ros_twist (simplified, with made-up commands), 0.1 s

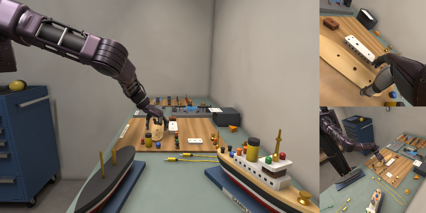R 511 -352 49, 1 -1 -100, 57 -82 2, 67, tips 13 -1 105, 19 79 105, 5 79 105, -8 34 56, -18 33 50. Base. Camera -110 -840 357, 77 58 -26, 60 -80 -1

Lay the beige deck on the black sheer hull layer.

twist: {linear: {x: 0.087, y: 0.063, z: 0.003}, angular: {x: 0.02, y: -0.06, z: 0.00}}
gripper: {position: 0.067}
thumb: {thumb_x: 0.000, thumb_y: 0.000, thumb_z: 0.000}
index: {index_x: 0.000, index_y: 0.000, index_z: 0.000}
middle: {middle_x: 0.000, middle_y: 0.000, middle_z: 0.000}
ring: {ring_x: 0.000, ring_y: 0.000, ring_z: 0.000}
little: {little_x: 0.000, little_y: 0.000, little_z: 0.000}
cmd_vel: {linear: {x: 0.000, y: 0.000}, angular: {z: 0.00}}
